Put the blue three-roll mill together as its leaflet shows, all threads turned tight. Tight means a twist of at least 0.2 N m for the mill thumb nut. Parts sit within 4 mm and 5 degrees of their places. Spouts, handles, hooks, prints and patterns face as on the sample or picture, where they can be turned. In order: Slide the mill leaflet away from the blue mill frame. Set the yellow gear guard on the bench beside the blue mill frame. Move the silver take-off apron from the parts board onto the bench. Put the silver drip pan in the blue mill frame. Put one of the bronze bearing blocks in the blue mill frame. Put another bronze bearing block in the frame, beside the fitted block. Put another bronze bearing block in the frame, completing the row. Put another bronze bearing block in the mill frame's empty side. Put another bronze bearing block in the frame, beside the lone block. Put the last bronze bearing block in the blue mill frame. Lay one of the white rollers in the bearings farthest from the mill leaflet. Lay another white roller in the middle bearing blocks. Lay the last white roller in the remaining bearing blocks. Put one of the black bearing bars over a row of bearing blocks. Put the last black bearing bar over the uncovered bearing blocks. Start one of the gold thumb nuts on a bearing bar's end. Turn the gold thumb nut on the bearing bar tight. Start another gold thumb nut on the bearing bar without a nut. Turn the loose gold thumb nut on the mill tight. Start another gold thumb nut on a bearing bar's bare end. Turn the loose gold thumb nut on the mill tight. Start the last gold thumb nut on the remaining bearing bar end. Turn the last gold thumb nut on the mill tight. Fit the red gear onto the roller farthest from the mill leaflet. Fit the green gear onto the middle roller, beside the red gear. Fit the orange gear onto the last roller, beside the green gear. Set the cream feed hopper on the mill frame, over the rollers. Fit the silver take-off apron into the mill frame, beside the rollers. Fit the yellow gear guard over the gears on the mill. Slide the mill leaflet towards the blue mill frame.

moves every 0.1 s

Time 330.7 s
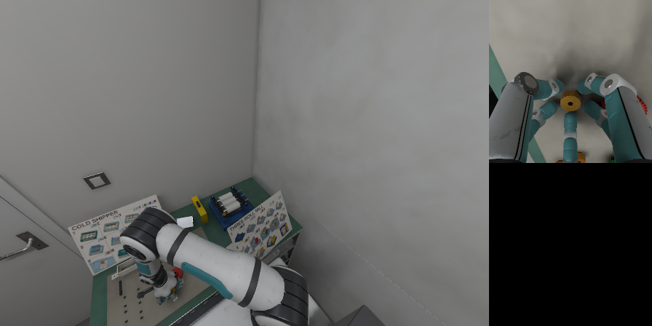C537 R412752317508600501544495590038t500473646i526491647m516522647r484521646l475492647e445595304

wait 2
Rt500501500i499500500m499498500r501499500l502500500
Rt500504500i495502500m497495500r503496500l505501500
Rt500508500i492503500m495493500r505494500l508503500
Rt500510500i490503500m497496500r506492500l505502500
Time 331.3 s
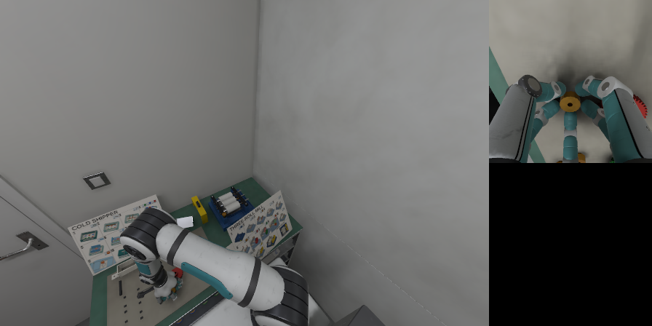C537 R412752317507600501544496590027t500478646i521493647m513517647r487518647l480493647e445595304

Rt500504500i495502500m496495500r503496500l505502500
Rt500504500i495502500m497496500l505501500
Rt500503497i494502496m496494496r504494496l507502496
Rt500509495i487504492m492490492r508488492l513504492
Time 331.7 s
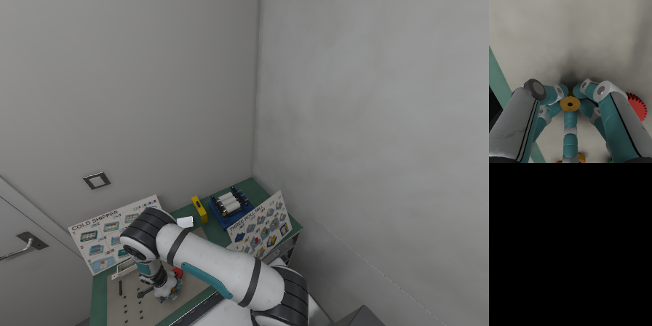C537 R412752317507600501544496590021t500481646i518494647m511514647r489515647l482494647e445595304

Rt500512492i482506488m489486488r512484488l518506488
Rt500512494m490487491r511485490l517505490
Rt500511494i483506490r511486490
R501498500
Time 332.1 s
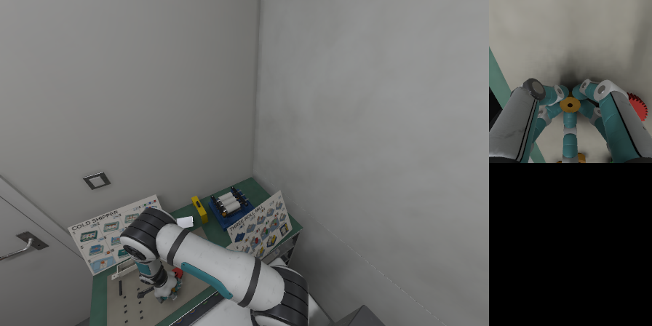C537 R412752317507600501544495590019t500482645i517494646m510514646r489514646l483495646e445595304

R501496500
R502492500
R502488499
R501484499
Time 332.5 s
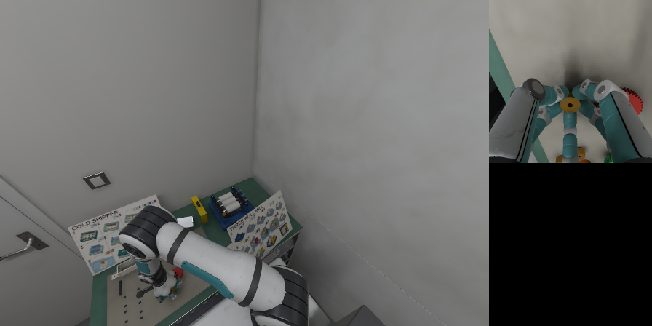C537 R412748317507600501544496590019t500482645i517494646m510514646r489514646l483495646e446593304

R501483500
R501486500
R501491500
R501495500
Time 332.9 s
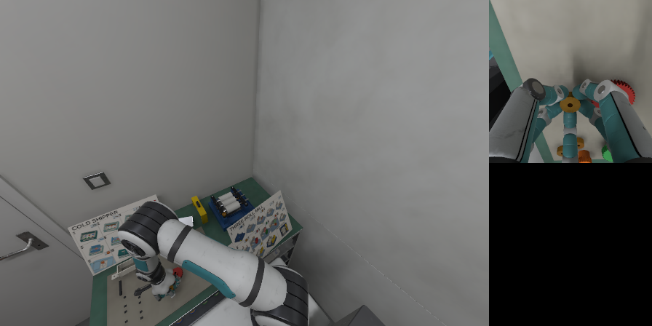C537 R412743317507600501544496590019t500482645i517494646m510514646r489514646l483495646e448588304

hold
Rr512487490l517503490
hold
R501498500
R504494503500498500500
